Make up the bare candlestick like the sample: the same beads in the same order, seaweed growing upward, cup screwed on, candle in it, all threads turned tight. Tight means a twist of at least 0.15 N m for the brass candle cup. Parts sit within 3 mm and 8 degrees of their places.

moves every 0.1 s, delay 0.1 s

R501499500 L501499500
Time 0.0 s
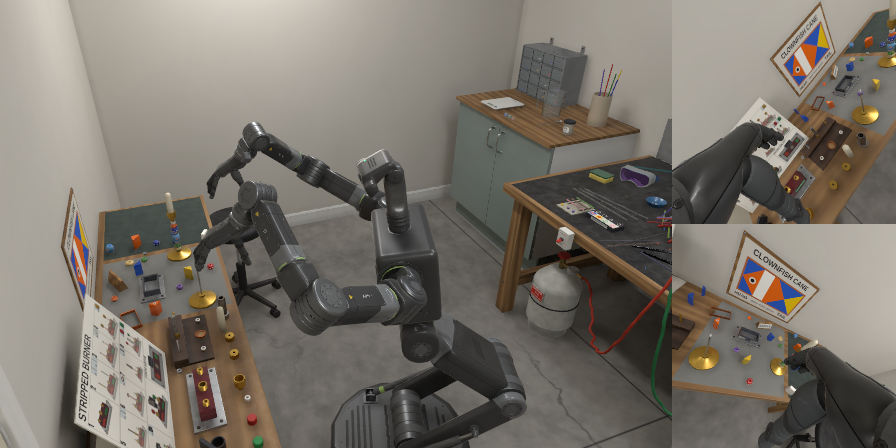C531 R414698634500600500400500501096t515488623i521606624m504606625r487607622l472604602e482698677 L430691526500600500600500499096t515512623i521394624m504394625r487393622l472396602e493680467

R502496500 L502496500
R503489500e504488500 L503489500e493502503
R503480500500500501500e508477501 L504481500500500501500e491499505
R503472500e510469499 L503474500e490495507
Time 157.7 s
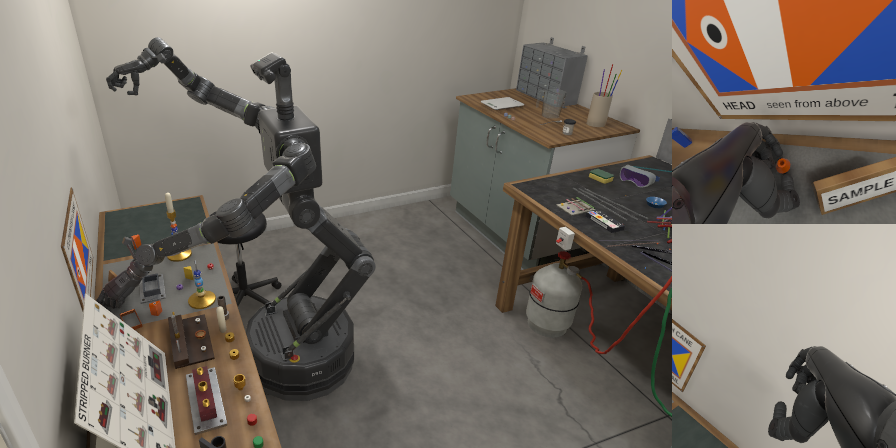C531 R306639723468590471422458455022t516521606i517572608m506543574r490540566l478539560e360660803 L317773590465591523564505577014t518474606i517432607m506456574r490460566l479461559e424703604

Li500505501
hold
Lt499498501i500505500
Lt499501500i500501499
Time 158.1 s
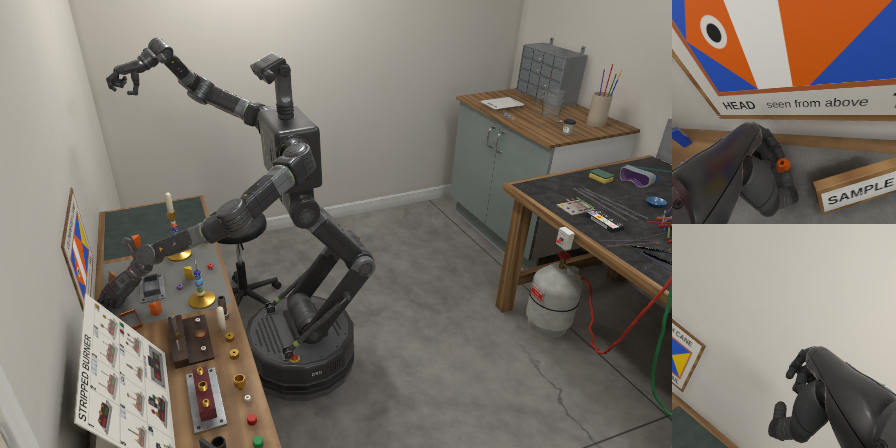C531 R306639723468590471422458455022t516521606i517572608m506543574r490540566l478539560e360660803 L317773590465591523564505577009t518471606i518437609m506456574r490460566l479461559e424703604

Lt499499500i500503498m500500498r500500498l500500499
L502496500t500498499i501503498m500500497r500500497l500500497
L502487500t500497499i501504498m500500497l501500497
L505476498499503500500i501504499m500500497r500500497
L512469496500508500500t499499500i500503500m500500497r500500497l500499498e515480486
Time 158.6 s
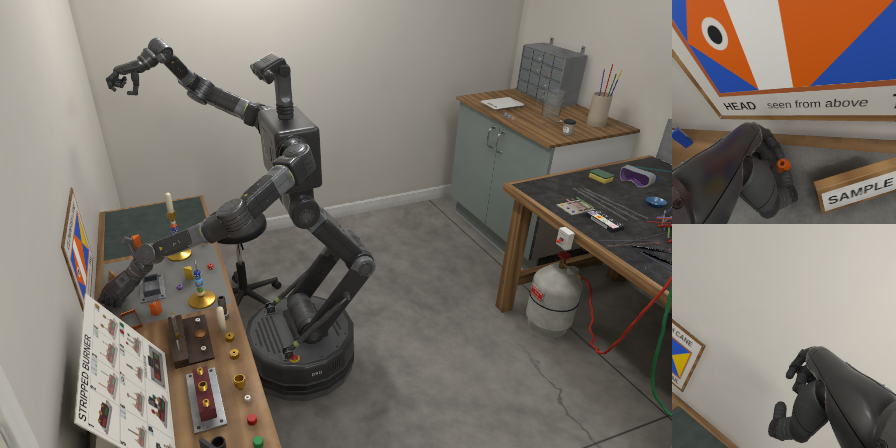C531 R306640723468590471421458455022t516521606i517572608m506543574r490540566l478539560e360660803 L318772590466591522564505577008t518470606i518438608m506456571r490460563l479461557e424702604

L520465493500513500500m500500497r500499498
L527463491500517500500t500499499i500503499
L531465490500519500500
L534466490500520500500
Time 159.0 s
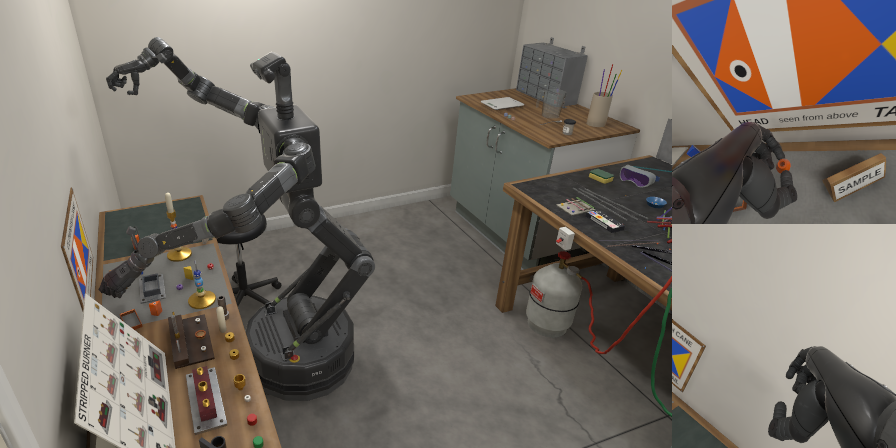C531 R306639723468590471422458455022t516521606i517572608m506543574r490540566l478539560e360660803 L324760588470591527575506566008t518470606i518438608m506456568r490459561l479460555e433695597

L536469492501520500500t500498499i501504498r499499499l500500499
L538471493501520500500m500500499r499499498
L539474495501520500500t500496499i501505498m500499498l500500499
L541476496500520500500r500499498l500499499
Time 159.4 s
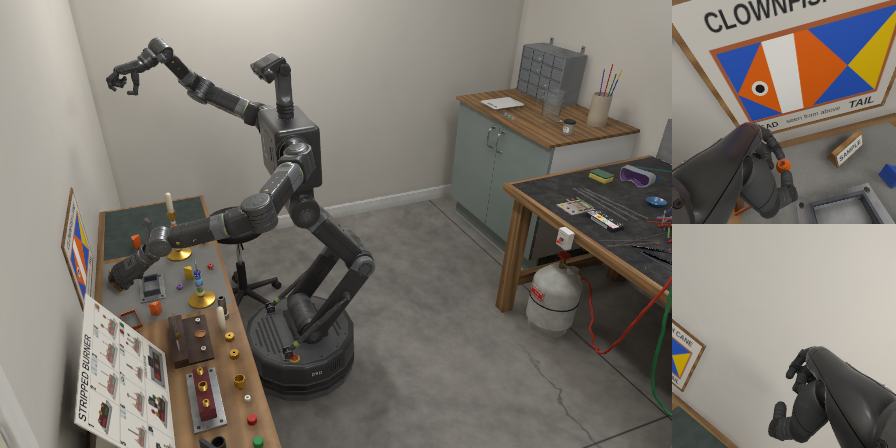C531 R306639723468590471422458455022t516521606i517572608m506543574r490540566l478539560e360660803 L338748584477591534589506545007t518469606i518438608m506456567r490458560l478460554e447692591

L542478497500520500500l501499499
L543480497500520500500t500496498m500500499
L543483498501521499500
L544484499501521499500
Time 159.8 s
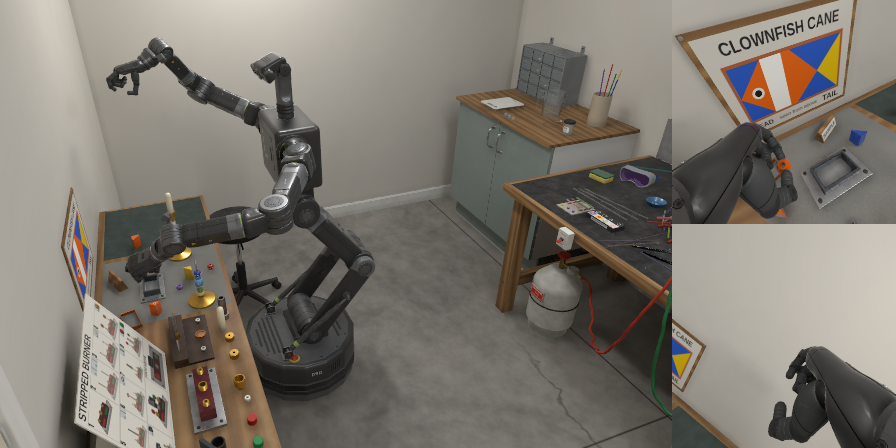C531 R306639723468590471422458455022t516521606i517572608m506543574r490540566l478539560e360660803 L354739582487592538598506520007t518469607i518439608m506455565r490458558l479459553e459691588

L544486500501520500500
L544487502501520500500
L544488504500520499500e519494499
L543489505500520499500e516493499
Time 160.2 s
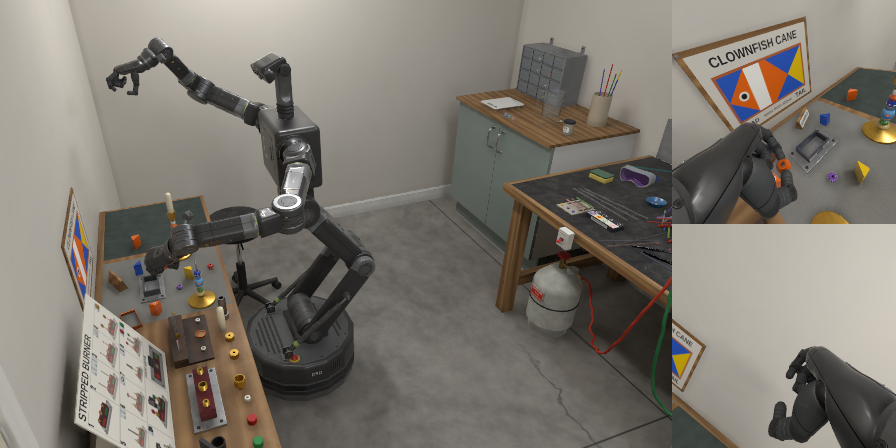C531 R306639723468590471422458455022t516521606i517572608m506543574r490540566l478539560e360660803 L371734581497591541600506493007t518469607i518439608m506456565r490458558l479459553e468690587

L538491505500518499500
L530493505501514499500
L520495504501510499500
L511497503
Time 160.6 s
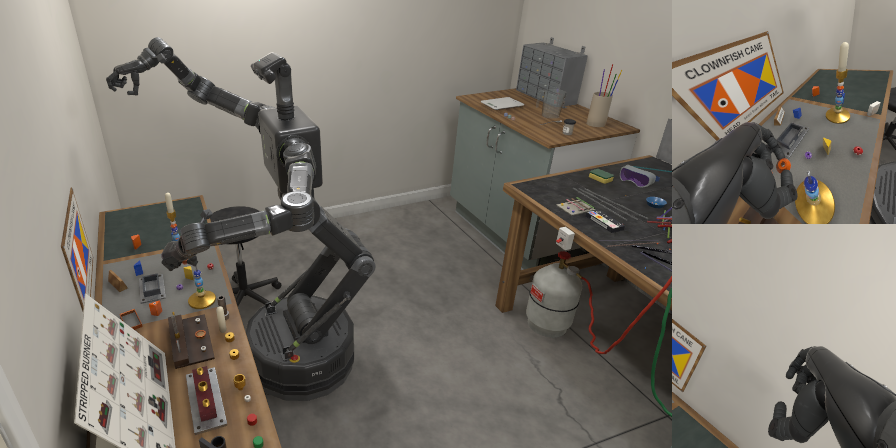C531 R306639723468590471422458455022t516521606i517572608m506543574r490540566l478539560e360660803 L386731583507592540595506470007t518469607i518439608m506456565r490458558l479459553e474688587

L503498502500502500500t500498498i500503499
Lm500500501r500501501l500501501
Lm500500502
Lr500501502
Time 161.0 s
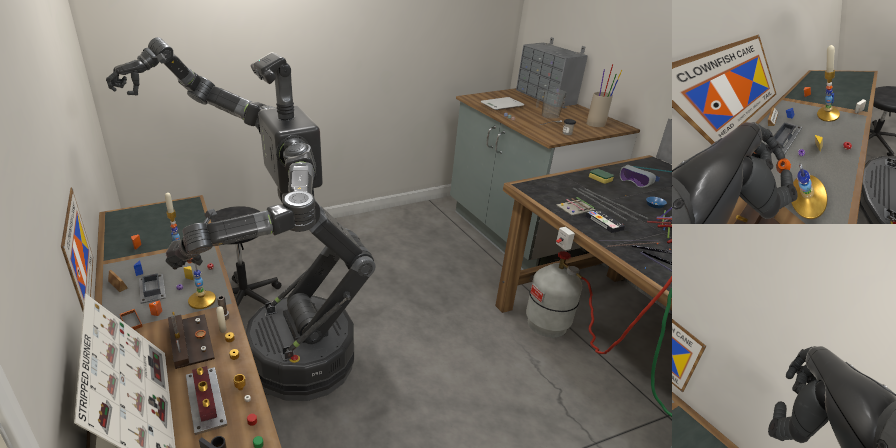C531 R306639723468590471422458455022t516521606i517572608m506543574r490540566l478539560e360660803 L388730583509591540594506466007t518469606i518438608m506456565r490458558l479459553e475688587

L501499501m500500502l501500501
L502499506
L504500514
L505501518
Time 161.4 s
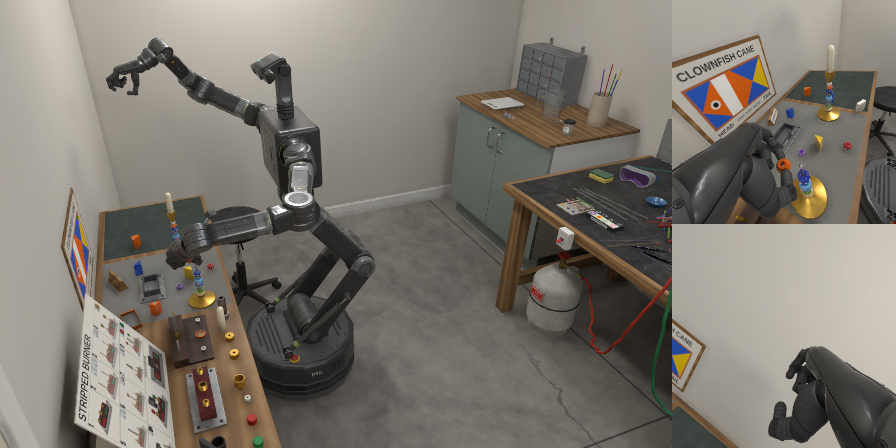C531 R306639723468590471422458455022t516521606i517572608m506543574r490540566l478539560e360660803 L389730583509591540594506466007t518469606i518438608m506456567r490459560l479460554e475688587

L506502515
L504503510
L502505505
L500507502
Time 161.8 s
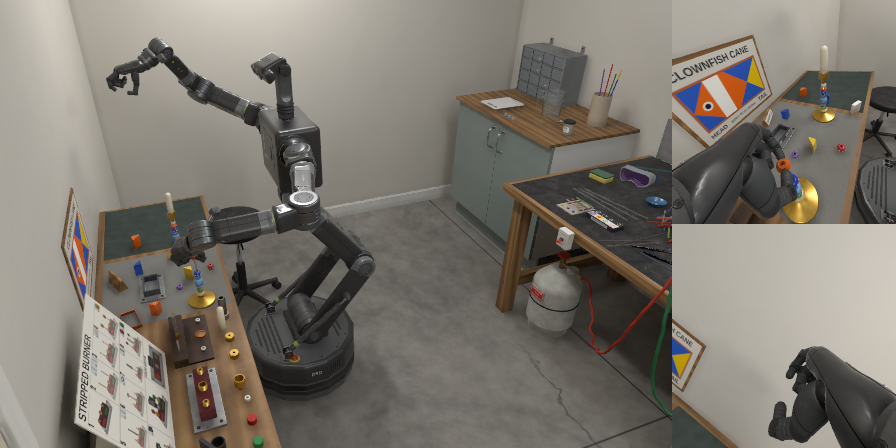C531 R306639723468590471422458455022t516521606i517572608m506543574r490540566l478539560e360660803 L390732589509591540594505466007t518469606i518438608m506456568r490459560l479460554e479687587

L500508501
L500511501
L500517502
L500520502
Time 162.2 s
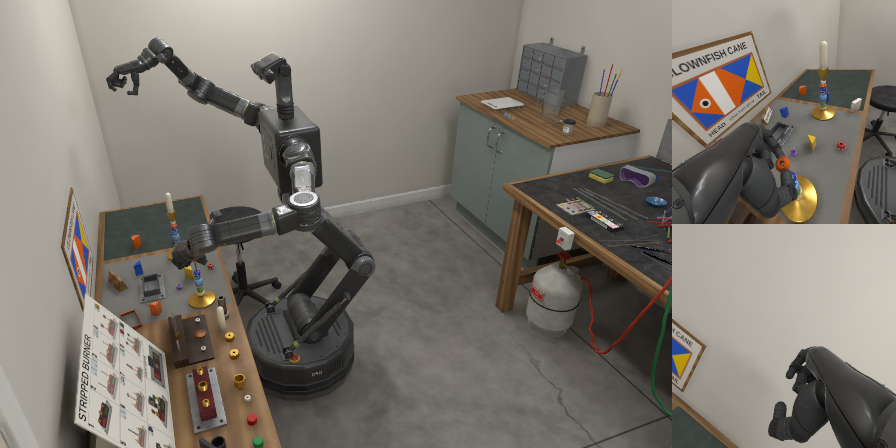C531 R307639723468590471422458455022t516521606i517572608m506543574r490540566l478539560e360660803 L391735589509591540594505466006t519468606i518439608m506456568r490459560l479460554e479688587

L500519502
L500512501t499500501i500503500
Lt499499501
Lt499496502i500504501m500501507r500501506l500501505
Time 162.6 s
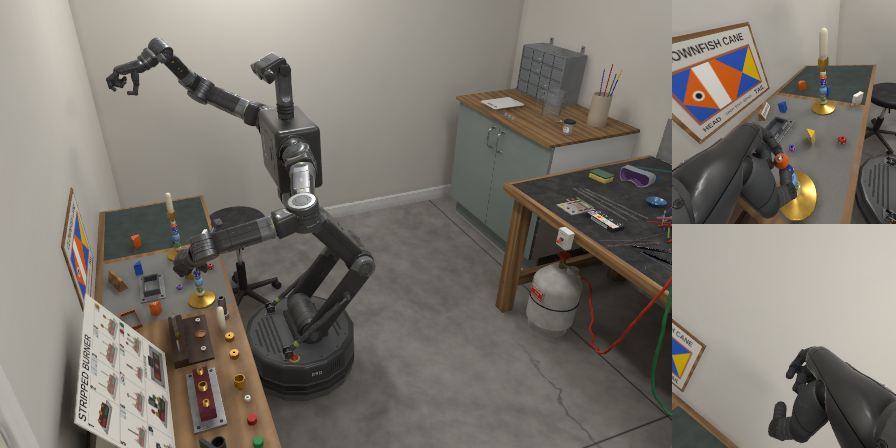C531 R306639723468590471421458455022t516521606i517572608m506543574r490540566l478539560e360660803 L390742589509591540594505466004t518467605i518442607m506456568r490459560l479460554e478690587

L501499501t500496501i501504501
Lt500496500i500505500l500501504
Lt500502500i499494499
Lt500509500i498486498
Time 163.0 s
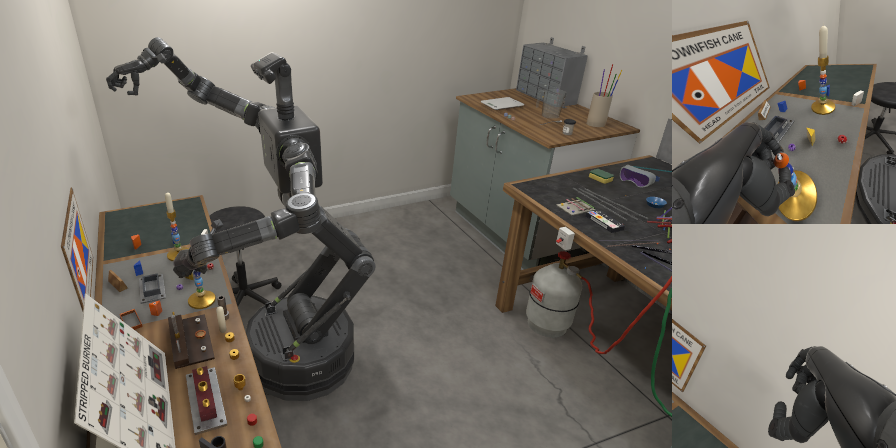C531 R306639723468590471422458455022t516521606i517572608m506543574r490540566l478539560e360660803 L390743589509591540594506466000t517464607i519445609m506457574r490460566l479461559e478690587

L501498501500499500500t500514501i498480498
L500498501i499489500
L500498501500500500500t500505500i500497501
Li500502501
